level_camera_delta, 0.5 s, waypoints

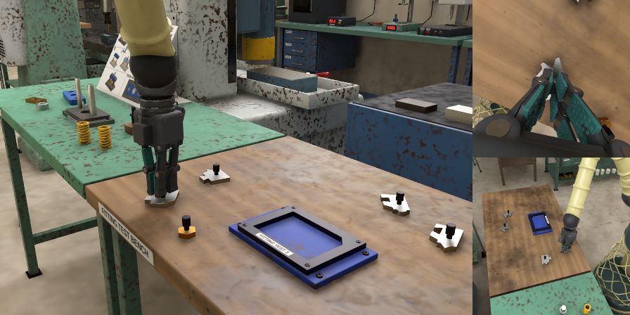R -145 368 849, 0 100 -1, 76 0 -65, 9. Camera 406, 0 35 94, 100 1 0

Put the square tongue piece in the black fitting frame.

R535440478500491500492
